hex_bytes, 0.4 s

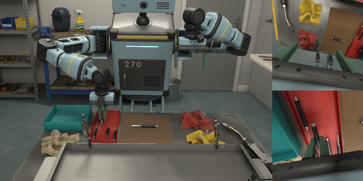R -155 602 1192, 0 100 -1, 100 0 -4, 12. L 236 330 1151, 0 100 0, -100 0 3, 110. Base. Camera 659, 0 36 93, 100 -1 0

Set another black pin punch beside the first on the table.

81C8BA7DA804801969FFF800800800800800800000800800800
